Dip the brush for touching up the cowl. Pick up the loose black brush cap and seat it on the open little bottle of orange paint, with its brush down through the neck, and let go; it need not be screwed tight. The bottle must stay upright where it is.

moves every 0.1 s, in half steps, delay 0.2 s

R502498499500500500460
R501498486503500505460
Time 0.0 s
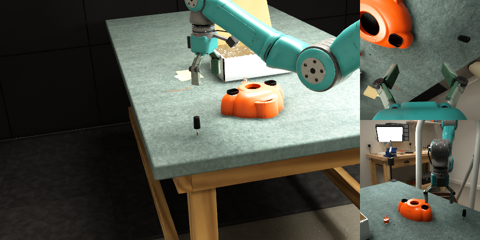C523 R512619603500600500445500417096

R498496466508500509460
R496498439510500513500
R494498417510500517500
R493500404510502520460
R492500399511502519467
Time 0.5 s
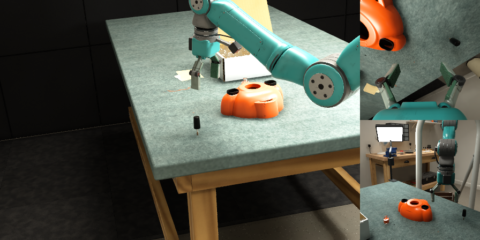C523 R510619590490599508445501417077

R492504406511500519500
R491510421511500519500
R490518445507500515500
R491524473504500510500
R496518493
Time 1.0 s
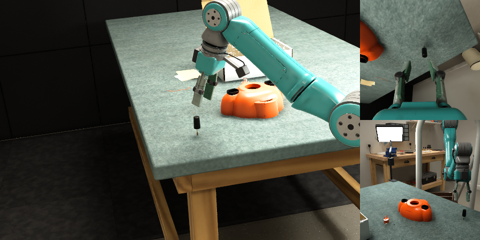C523 R507622568474595518444500417044

R499506498
hold
hold
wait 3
R504496500
hold
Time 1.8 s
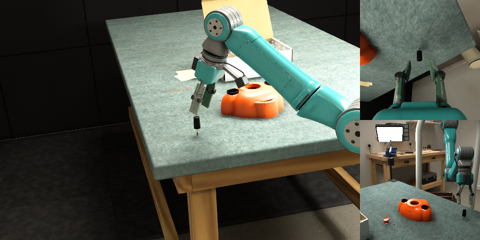C523 R506624567472594519444500417044

R503496501
hold
hold
R497512502
R491528505
R491536508
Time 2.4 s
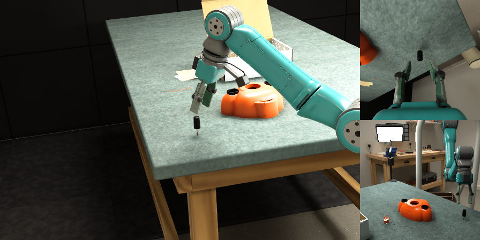C523 R506625567472594519444500417044

R491534508
R494528506
R495518503
R498508501
hold
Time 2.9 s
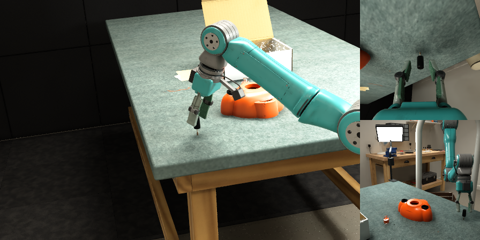C523 R504634569472594519444500417044

hold
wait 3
R500496500
R499496498
hold
hold
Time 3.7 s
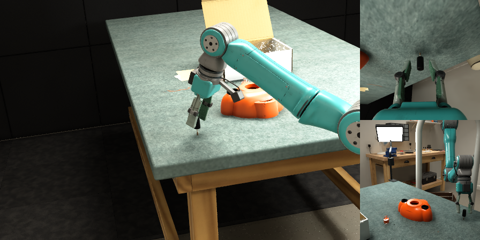C523 R503634569472594519444500417044

hold
R502498499500500500460
R502498499500500500460
R502498499500500500460
hold
hold
R502496499500500500463
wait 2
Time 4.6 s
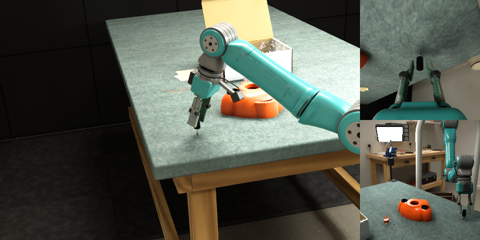C523 R503634569472594519444500417016

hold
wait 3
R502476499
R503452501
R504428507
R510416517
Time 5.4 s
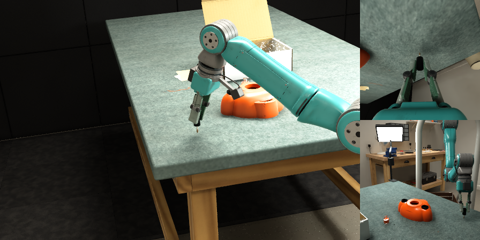C523 R503629569472594519444500417016

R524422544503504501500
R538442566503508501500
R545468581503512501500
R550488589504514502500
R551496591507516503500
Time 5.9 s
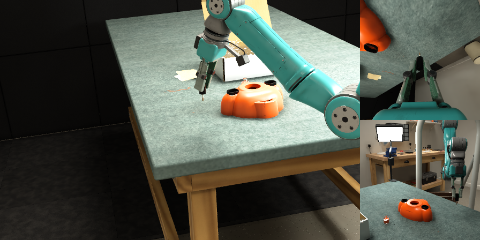C523 R511612583473594522439501421000

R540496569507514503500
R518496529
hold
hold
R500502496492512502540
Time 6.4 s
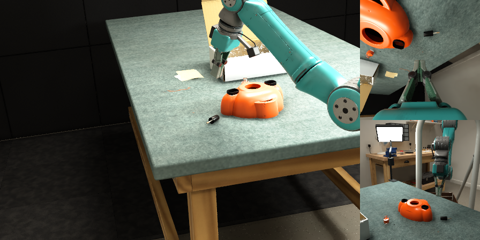C523 R519612597473592527432502426000

R496510490483526506540
R494518487472548508540
R495524484461568510540
R495528484456578508540
R497532488453582503539
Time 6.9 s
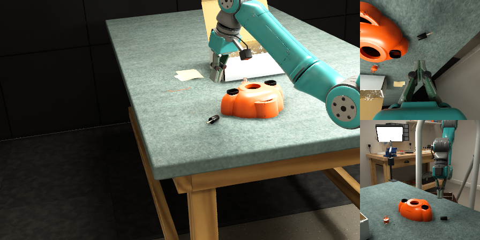C523 R518616595475595517411484456005

R498530492453584500500
R500526493456586497500
R501524495457584491500
R502522496459578487500
R501518497470562490500
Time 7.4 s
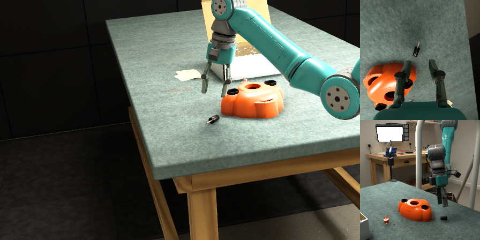C523 R517625592480598492410485542044

R501512497481542495500
R502508499489522497500
R502506499495506496500
R502502499
hold
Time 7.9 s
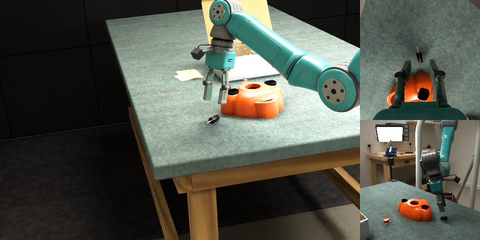C523 R517629592482597481430501571044

hold
hold
R500516496
R500536496
R500542496500498500500
R500538496
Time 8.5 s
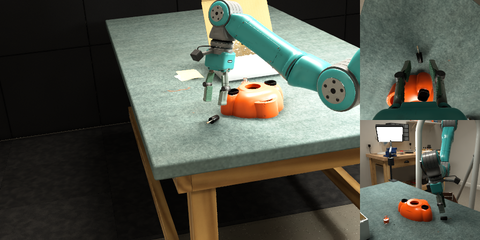C523 R517633592482597481430501571044

R500532496501498502500
R500522496
R501510497
hold
hold
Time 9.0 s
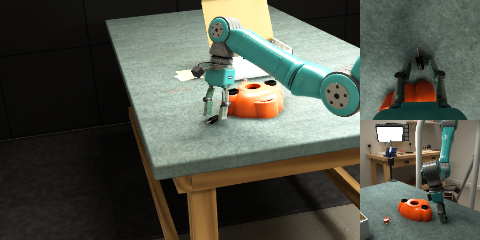C523 R516642591482597481429500570044

R502496499500500500460
R502498499500500500460
R502498499500500500460
R502498499500500500460
hold
hold
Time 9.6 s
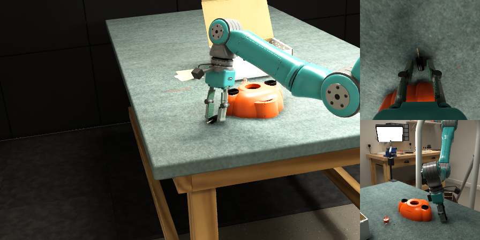C523 R516642591482597481429500570017

hold
hold
R498490492
R493484485
R489488478
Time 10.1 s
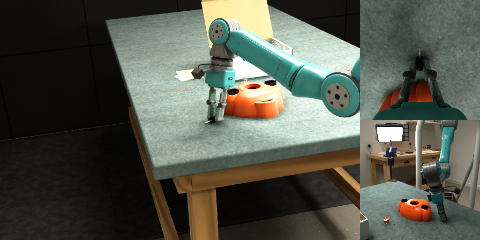C523 R516642591482597481429500570017

R487494471
R484496463
R481498458
R481498458
R481498458
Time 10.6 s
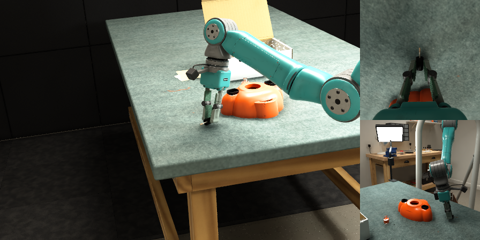C523 R511640582482597481429500570017

R482496462
R486498469
R490504476
R495510484
hold
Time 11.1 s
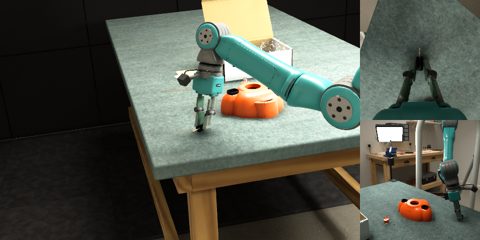C523 R507641573482597481429500570017

R501500497
hold
hold
R502498499500500500526
hold
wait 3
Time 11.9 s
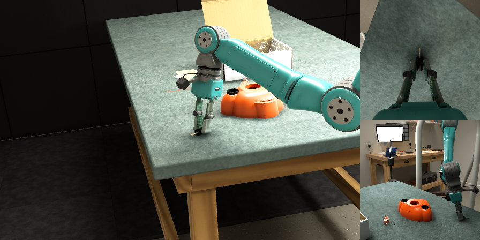C523 R506642572482597481429501570019

hold
hold
hold
hold
R502496499496500505500
R503494501492500510500
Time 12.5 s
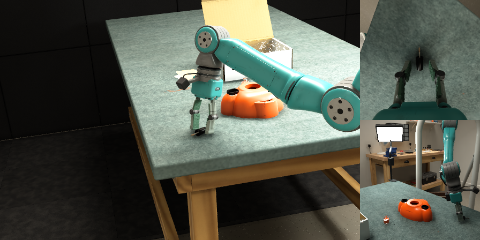C523 R506642572482597481429501570043

R503494501485500514500
R501492502478500521500
R503494501473502526500
R504496502470502528500
R504498502472500527500
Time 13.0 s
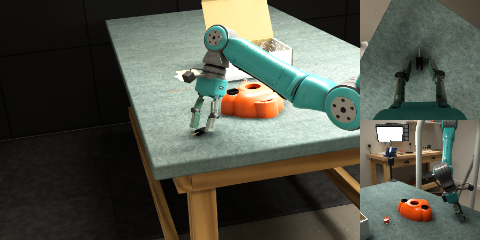C523 R506641572467588466429500570043

R504500502475500525500
R504500500481500519500
R503500501488500512500
hold
hold
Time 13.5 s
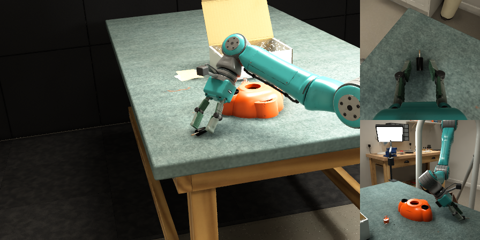C523 R507642573451571450429501570043

hold
R502498499500500500460
R502498499500500500460
R502496499500500500460
hold
R502498499500500500460
R502498499500500500471
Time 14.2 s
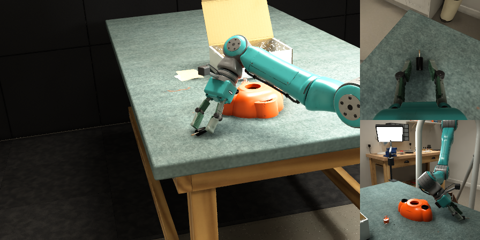C523 R507641573451571449429501570029

hold
hold
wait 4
R502486499
R502470499
R502454499
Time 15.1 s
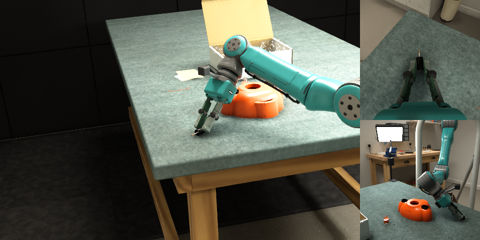C523 R507641573451571449429501570016

R500442500
R500432500
R501426502
R508428509502498503500
R514432519506496506500
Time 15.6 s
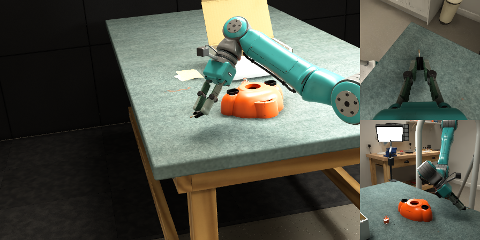C523 R507625573451571450429500570016

R522444536512492512500
R529462551519486516500
R534480559530480522500
R536492562538476528500
R537500564547472530500
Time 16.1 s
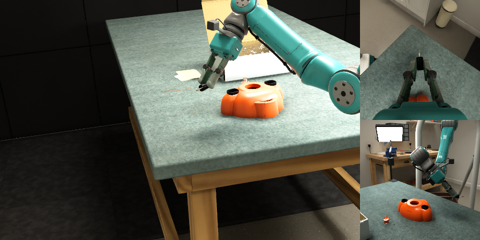C523 R514612585447572456423480561016

R537502564553468533500
R537502564557466531500
R537502564558468530500
R536502562559468527500
R538502561561466526500
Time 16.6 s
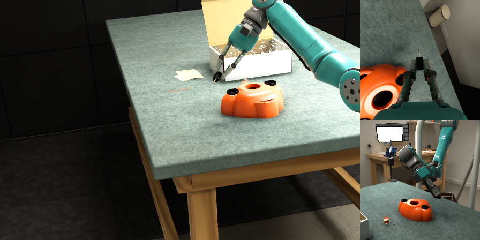C523 R524613603436572475424437514016

R539502563563468522500
R537500564564470520500
R537500564564470517500
R537502564564470517500
R537502564565470514500
